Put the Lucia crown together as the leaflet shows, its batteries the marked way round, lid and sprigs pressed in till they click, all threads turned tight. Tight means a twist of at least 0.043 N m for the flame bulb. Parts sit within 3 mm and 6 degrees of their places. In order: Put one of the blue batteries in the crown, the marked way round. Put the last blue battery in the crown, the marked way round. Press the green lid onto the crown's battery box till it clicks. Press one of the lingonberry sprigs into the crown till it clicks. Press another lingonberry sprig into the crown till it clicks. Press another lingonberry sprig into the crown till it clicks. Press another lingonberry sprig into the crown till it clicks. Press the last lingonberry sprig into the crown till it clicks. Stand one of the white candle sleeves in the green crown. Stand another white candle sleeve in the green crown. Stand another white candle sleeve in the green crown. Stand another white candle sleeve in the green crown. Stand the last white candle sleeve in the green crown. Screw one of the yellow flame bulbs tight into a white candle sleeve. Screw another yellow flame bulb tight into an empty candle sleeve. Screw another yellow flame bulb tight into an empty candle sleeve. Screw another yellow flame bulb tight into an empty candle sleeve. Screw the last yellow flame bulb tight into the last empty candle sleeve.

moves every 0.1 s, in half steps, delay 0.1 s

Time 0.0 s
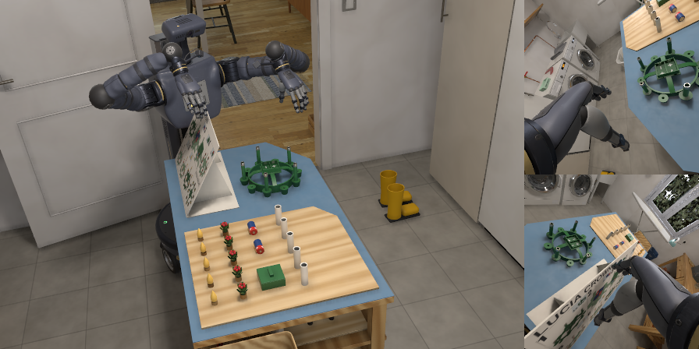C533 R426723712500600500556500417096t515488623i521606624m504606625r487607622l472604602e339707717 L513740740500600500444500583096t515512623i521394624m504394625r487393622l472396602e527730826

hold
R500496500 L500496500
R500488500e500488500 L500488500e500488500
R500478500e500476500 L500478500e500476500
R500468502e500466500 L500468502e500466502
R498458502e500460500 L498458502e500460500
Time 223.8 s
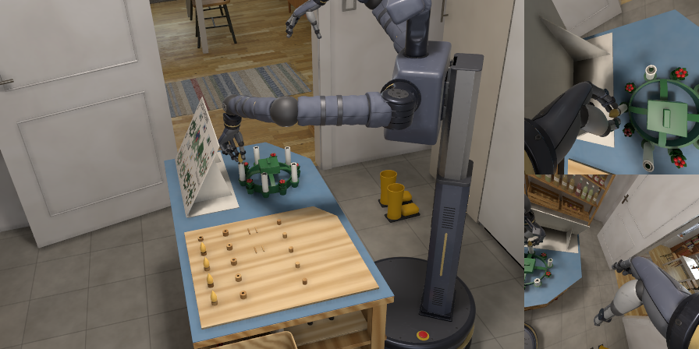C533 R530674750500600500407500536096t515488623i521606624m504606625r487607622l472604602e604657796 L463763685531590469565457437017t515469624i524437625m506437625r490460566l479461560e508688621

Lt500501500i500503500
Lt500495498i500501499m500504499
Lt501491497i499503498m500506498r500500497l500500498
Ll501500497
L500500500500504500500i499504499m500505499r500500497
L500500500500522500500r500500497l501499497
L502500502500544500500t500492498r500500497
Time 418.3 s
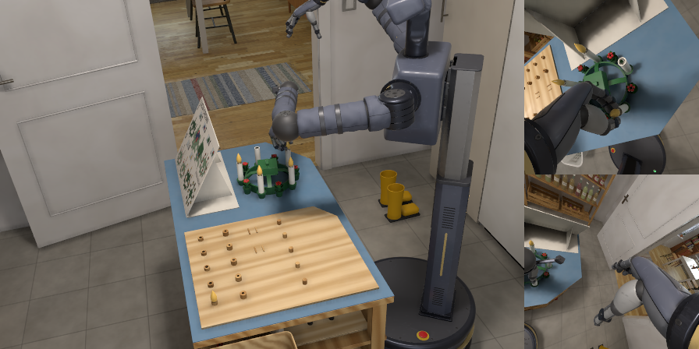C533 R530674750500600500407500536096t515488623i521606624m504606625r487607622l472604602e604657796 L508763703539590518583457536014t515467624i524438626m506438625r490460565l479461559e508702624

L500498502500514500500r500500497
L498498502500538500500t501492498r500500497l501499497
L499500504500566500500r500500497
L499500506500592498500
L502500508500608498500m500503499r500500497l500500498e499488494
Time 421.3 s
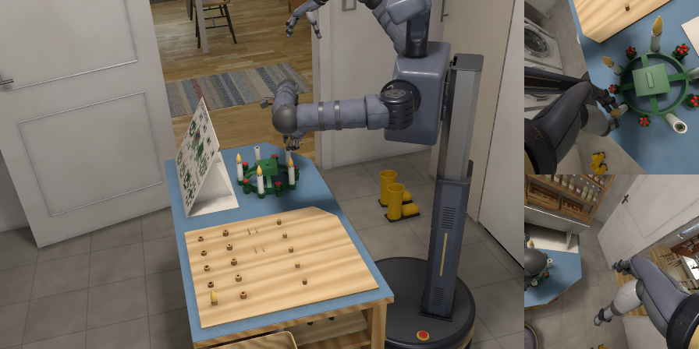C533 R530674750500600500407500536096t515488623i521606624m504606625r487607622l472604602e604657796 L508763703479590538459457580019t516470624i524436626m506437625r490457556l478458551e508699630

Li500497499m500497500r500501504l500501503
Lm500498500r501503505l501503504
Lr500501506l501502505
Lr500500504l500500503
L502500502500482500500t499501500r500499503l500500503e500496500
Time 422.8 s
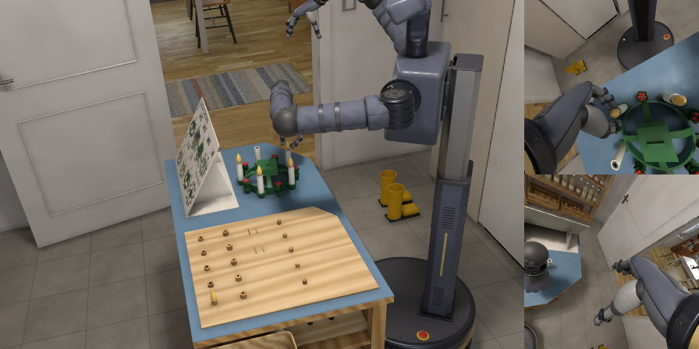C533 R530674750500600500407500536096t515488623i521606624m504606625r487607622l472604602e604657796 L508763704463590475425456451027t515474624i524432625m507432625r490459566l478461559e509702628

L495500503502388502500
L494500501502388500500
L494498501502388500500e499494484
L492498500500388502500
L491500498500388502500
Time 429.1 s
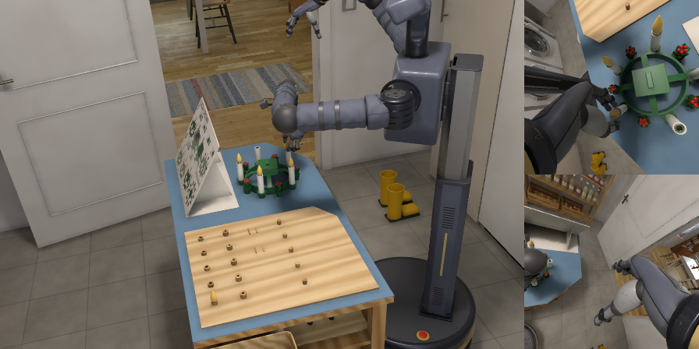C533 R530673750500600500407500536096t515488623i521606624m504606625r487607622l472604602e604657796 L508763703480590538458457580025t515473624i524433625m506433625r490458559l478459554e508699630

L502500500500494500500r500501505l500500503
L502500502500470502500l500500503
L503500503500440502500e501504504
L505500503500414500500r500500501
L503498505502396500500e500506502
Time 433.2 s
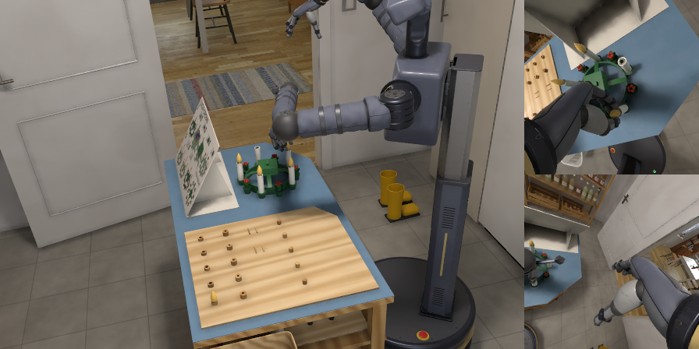C533 R530673750500600500407500536096t515488623i521606624m504606625r487607622l472604602e604657796 L508763703539590517583457536013t515467624i524440625m507439625r491460563l479461557e508701624

L499500504500548498500t501490497l500500498
L499500506500574498500t500490497r499500497l500500498
L500500508500594500500l500500498e499488496
L502500508500604500500r500499497l500499498e499488496
L504500507500606500500t500489496i499505498m499506497r500499498l500499498e500494498
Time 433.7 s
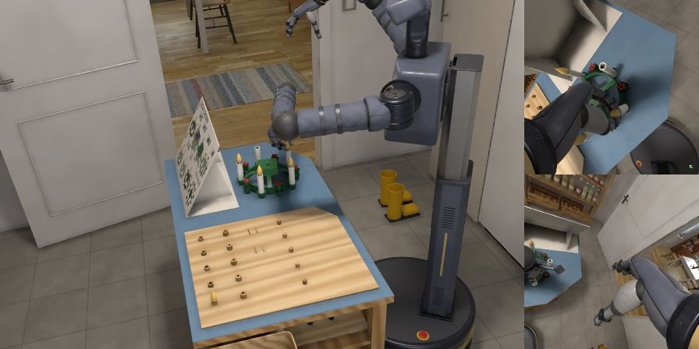C533 R530673750500600500407500536096t515488623i521606624m504606625r487607622l472604602e604657796 L508763704543590495590457490013t515467624i524440625m506439625r490460559l479461554e508700623

L506500507500606500500t500488496i499506498
L505500505500604500500m500507497r500499499l500499499
L507500503500604498500l500499499
L507500503500606498500r500499499e500500510
L509500502500606500500
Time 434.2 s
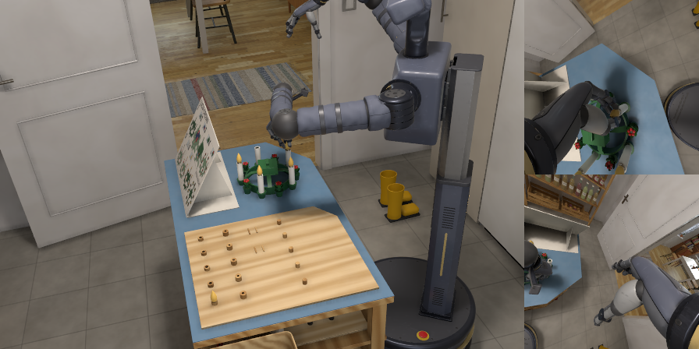C533 R530674750500600500407500536096t515488623i521606624m504606625r487607622l472604602e604657796 L508763704515590459532456416013t516467624i524440625m506439625r490459557l478459551e508700624

L508500500500604500500
L508500498500604498500t499487496r499498499
L507500496500600498500e501502514
L505500495500582500500e500496510
L503500497498558500500
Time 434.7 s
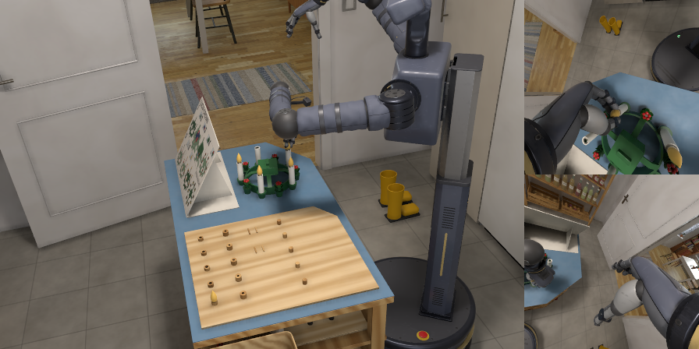C533 R530673750500600500407500536096t515488623i521606624m504606625r487607622l472604602e604657796 L509763704478590462456456421013t516467624i524440625m506439625r490457556l478459551e508701627

L502500498498530500500
hold
hold
hold
hold
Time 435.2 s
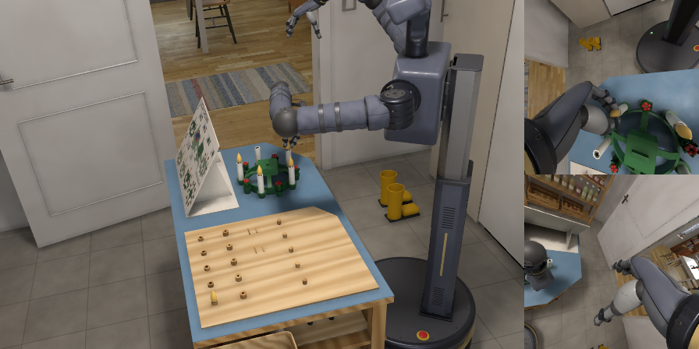C533 R530674750500600500407500536096t515488623i521606624m504606625r487607622l472604602e604657796 L509763704469590469437456436013t516467624i524440625m506439625r490457556l478459551e508701628

L500500498500520500500t498488496
L501500496500546500500
L503500495498570500500
L503500493498588500500
L503500493498598500500e501494512
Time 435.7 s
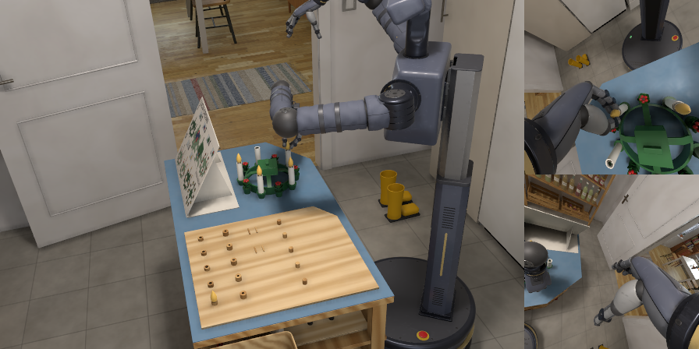C533 R530673750500600500407500536096t515488623i521606624m504606625r487607622l472604602e604657796 L509763704459590483417456465013t516467624i524440625m506439625r490457556l478459551e509702629

L500500492498600500500
L498500492498600500500
L496500493498596500500t494487496m500505498
L497500495498580500500e499486506
L497500497498558500500
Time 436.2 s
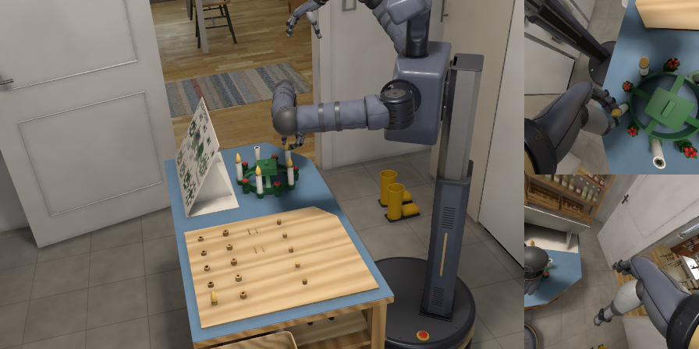C533 R530673750500600500407500536096t515488623i521606624m504606625r487607622l472604602e604657796 L509763704461590521422456544012t516467624i524439626m506441625r490457556l478459551e509701630

L498500498500530500500t499488496i499509497m500502499
L500502500500510500500
Lt505492498i498509497m500502499
Lt505495499i498508498m500501500
Lt506496499
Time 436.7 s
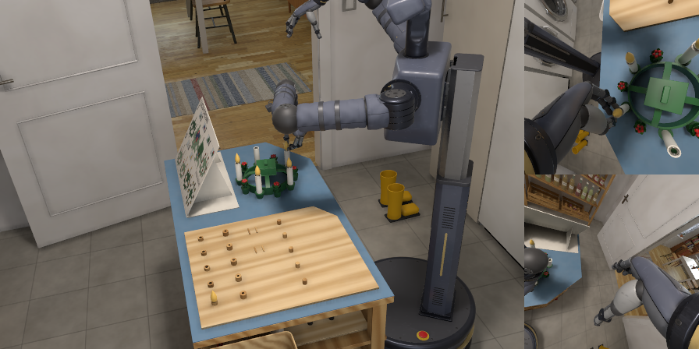C533 R530673750500600500407500536096t515488623i521606624m504606625r487607622l472604602e604657796 L509763704466590528432456559006t510463623i524440625m506445623r490457556l478459551e509699631

L498500500t506494499
Lt506492498i498509497
Lt506496500i498506498m500499501
Lt505499500i499504499m500498501
Lt502499500i500502500m500499500
Lt500500499i500499500m500500499
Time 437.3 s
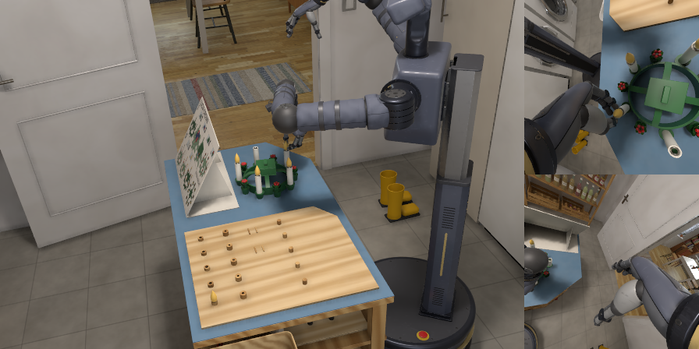C533 R530674750500600500407500536096t515488623i521606624m504606625r487607622l472604602e604657796 L509763704466590528432456559007t511464624i524440626m506444624r490457556l478459551e509699631

Lt500501500i500498500m500499500
Lt500503500i500496500m500497500
Lt500504500i500495500m500495500
Lt503510501i500492500m500490501r500501502l501502502
Lt504508501i500494500m500490502r500502506l501502505
Lr500502504l501502505
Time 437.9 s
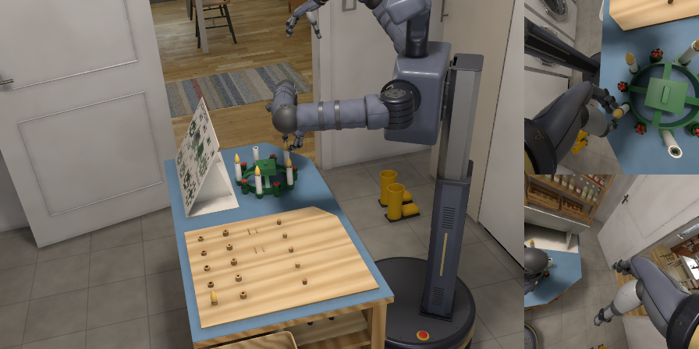C533 R530674750500600500407500536096t515488623i521606624m504606625r487607622l472604602e604657796 L509763704466590528432456559023t511472624i524432626m506436624r490457557l478460552e509699631

Lt502502500r500502506
Lt501501500r500501505l500500502
Lm500499500r500501505l500500502
Lt501500500r500500502
Lt501500500r500500501l500500502
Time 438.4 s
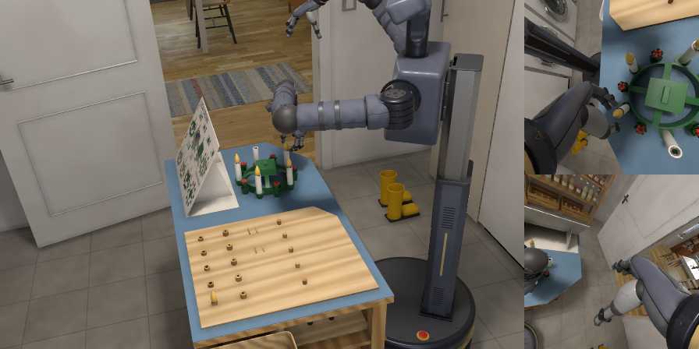C533 R530674750500600500407500536096t515488623i521606624m504606625r487607622l472604602e604657796 L509763704466590528432456559030t514476624i524430626m506431625r490460565l478461558e509699631

hold
hold
L500480500
L500460498t500499500i499502500
L494440491500494500500m500501500
L486434481500484498500
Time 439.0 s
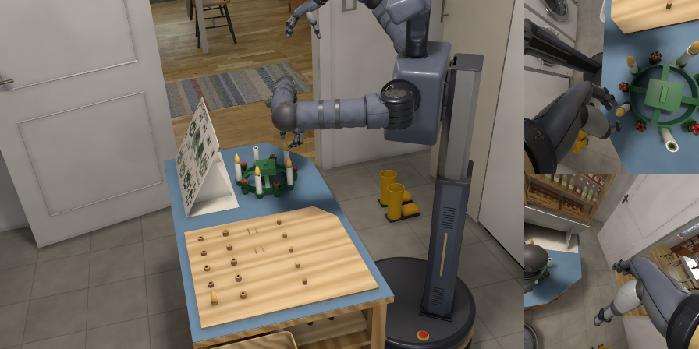C533 R530674750500600500407500536096t515488623i521606624m504606625r487607622l472604602e604657796 L508758703466590528432456558029t515475624i524431626m506431625r490460566l478461559e508697630

L463444451497468497500
L444462422497452497500e499478429
L437474409499442494500
L442482410499440494500
L447488415499438494500
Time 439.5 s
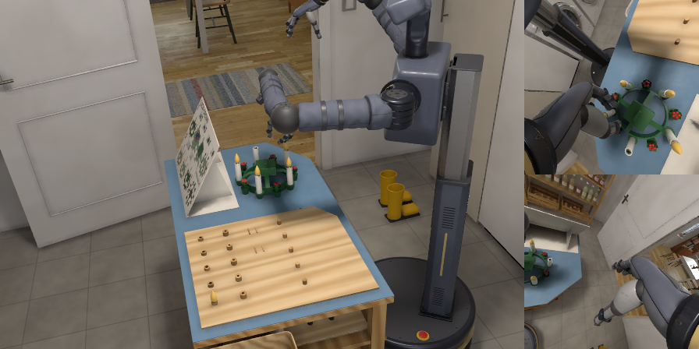C533 R530674750500600500407500536096t515488623i521606624m504606625r487607622l472604602e604657796 L494745683461592510411460523028t515475624i523432626m506432625r490460566l478461559e508691612

L452492420499438494500
L455494424499438494500e515496435
L458494427501438496500e516496439
L460494429501438496500e518498443
L462496428501438494500e519498447
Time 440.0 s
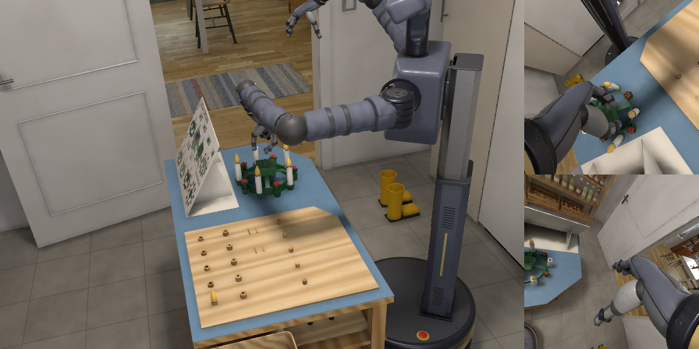C533 R530674750500600500407500536096t515488623i521606624m504606625r487607622l472604602e604657796 L482744661467594488412465468028t515475624i523432626m506432625r490460566l478461559e512691595

L464498430503438495500
L465498432503438497500
L467500431503438497500
L469498431505438497500
L469498433505440497500
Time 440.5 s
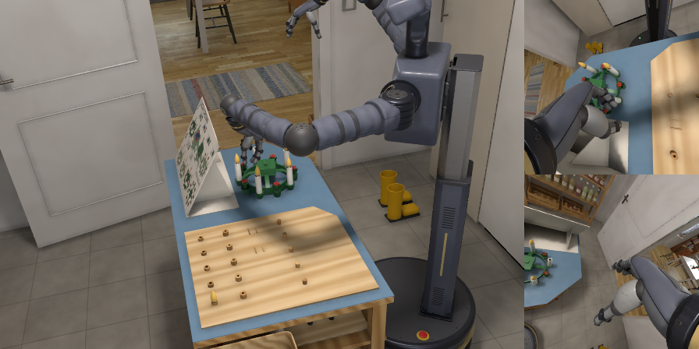C533 R530673750500600500407500536096t515488623i521606624m504606625r487607622l472604602e604657796 L473743642482596477443471423028t515475624i523432626m506432625r490460566l478461559e519692580

L469500433505440497500
L471500435506438499500e531496456
L473500432506438499500e535494454
L475500432506438501500
L477504431506438501500
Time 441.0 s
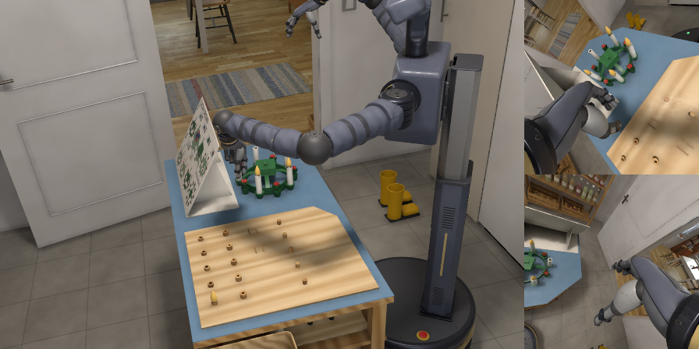C533 R530673750500600500407500536096t515488623i521606624m504606625r487607622l472604602e604657796 L467743625497597476490476403028t515475624i523432626m506432625r490460566l478461559e525692570

L477502431504440501500
L477502431505440503500
L477502431507438503500
L478504429505438503500
L480504429505438503500
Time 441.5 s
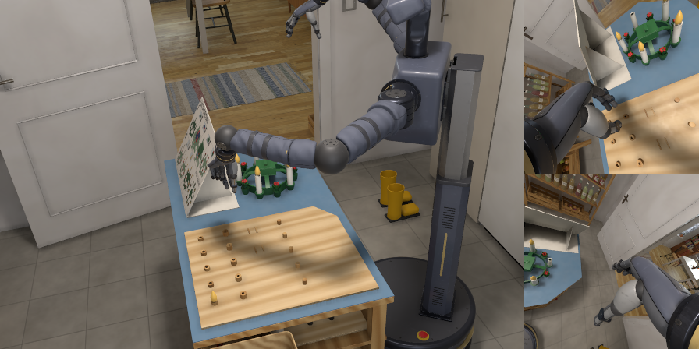C533 R530674750500600500407500536096t515488623i521606624m504606625r487607622l472604602e604657796 L460744605509598484551482416028t515475624i523432626m506432625r490460566l478461559e537693558

L480504429505440505500
L480504429503440505500
L482506426503438505500
L484508426503438505500
L485508423501438506500
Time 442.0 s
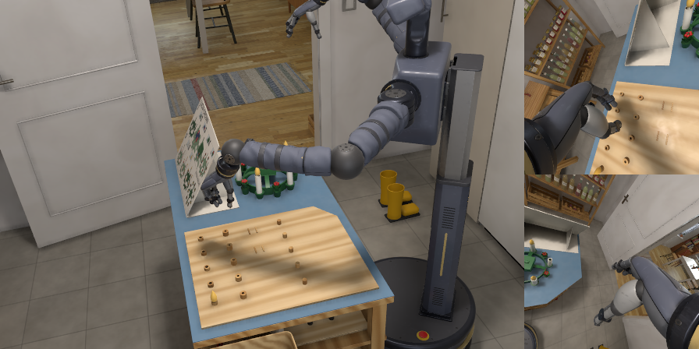C533 R530673750500600500407500536096t515488623i521606624m504606625r487607622l472604602e604657796 L455746585511599495590488457028t515475624i523432626m506432625r490460566l478461559e546693552

L487508421501438506500
L487510419501438506500
L486512417499438506500
L488516415497438507500
L489518410497438507500
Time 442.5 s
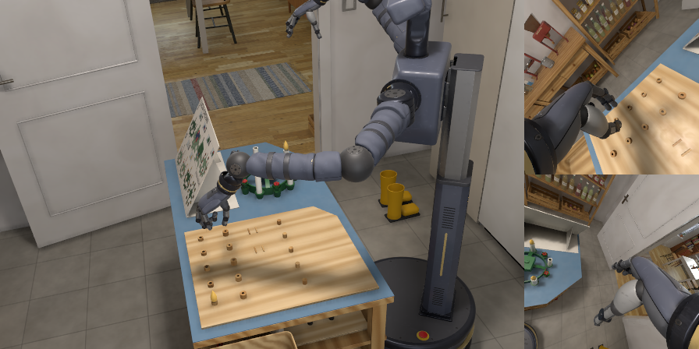C533 R530673750500600500407500536096t515488623i521606624m504606625r487607622l472604602e604657796 L451749563507600501599493514028t515475624i523432626m506432625r490460566l478461559e550694549

L490522406497438507500
L493528401497438507500
L494536399497438507500
L495544411497446505500e476504513
L497550429497458503500e471506517
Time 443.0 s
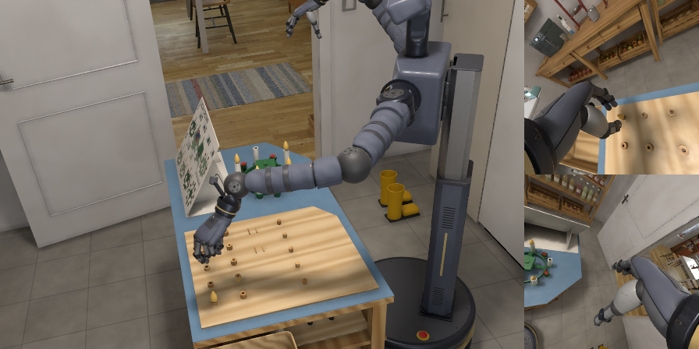C533 R530673750500600500407500536096t515488623i521606624m504606625r487607622l472604602e604657796 L449758537501600502576499565028t515475624i523432626m506432625r490460566l478461559e547695551

L498548453497470503500e475508516
L499542478496480501500
L501532494498490500500
L502524498
L500516502
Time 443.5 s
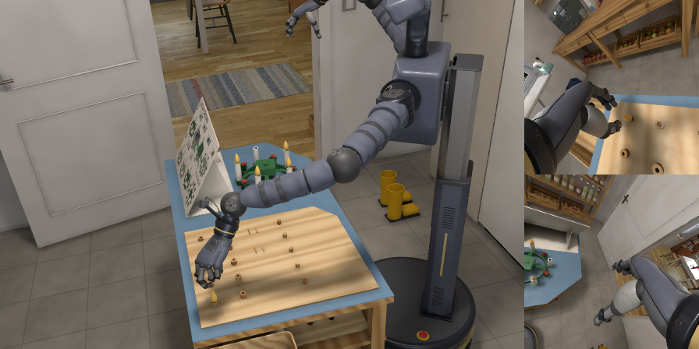C533 R530674750500600500407500536096t515488623i521606624m504606625r487607622l472604602e604657796 L449768530499600500564501577028t515475624i523432626m506432625r490460566l478461559e543697554

L500510502
L500504500
hold
hold
L500514500
L498530500
